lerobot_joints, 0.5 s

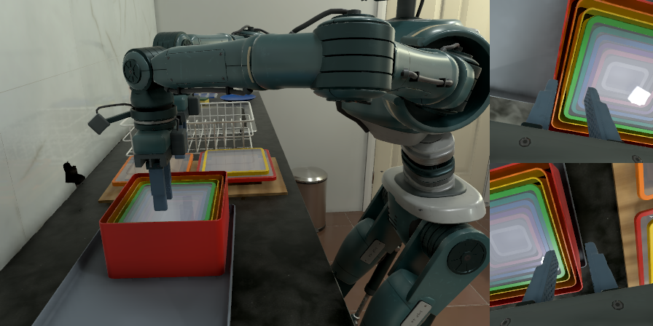R joints 97 -5 -90 56 -83 93 64, 513 74 161, 0 0 -100, -4 -100 0, 34. L joints 107 47 -108 85 -78 86 34, 520 282 144, 0 0 -100, -4 -100 0, 33. Torso joints 394. Base. Camera 397 895 415, -2 -94 -33, -100 3 -3
{"right_j1.pos": 97.4, "right_j2.pos": -5.2, "right_j3.pos": -90.2, "right_j4.pos": 56.4, "right_j5.pos": -83.4, "right_j6.pos": 93.2, "right_j7.pos": 63.9, "right_grip.pos": 31, "left_j1.pos": 107.3, "left_j2.pos": 47.0, "left_j3.pos": -108.1, "left_j4.pos": 85.4, "left_j5.pos": -78.0, "left_j6.pos": 85.7, "left_j7.pos": 34.1, "left_grip.pos": 30, "t1.pos": 394.1, "forward.pos": 0.0, "left.pos": 0.0, "turn_left.pos": 0.0}

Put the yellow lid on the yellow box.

{"right_j1.pos": 97.9, "right_j2.pos": 16.4, "right_j3.pos": -89.6, "right_j4.pos": 83.8, "right_j5.pos": -82.7, "right_j6.pos": 93.4, "right_j7.pos": 69.3, "right_grip.pos": 31, "left_j1.pos": 109.0, "left_j2.pos": 40.3, "left_j3.pos": -107.9, "left_j4.pos": 95.3, "left_j5.pos": -76.2, "left_j6.pos": 83.7, "left_j7.pos": 50.4, "left_grip.pos": 30, "t1.pos": 395.1, "forward.pos": 0.1, "left.pos": 0.0, "turn_left.pos": 0.0}
